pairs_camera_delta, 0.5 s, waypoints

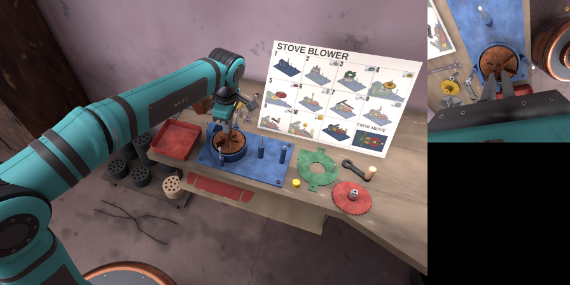R 45 -49 898, 7 63 77, -37 74 -56, 13. Camera 1583, -7 -63 -77

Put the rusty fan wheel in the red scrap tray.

position x=-38 y=-43 z=-40 rotation rx=+0.0 ry=+0.0 rz=+0.0 grip=-5
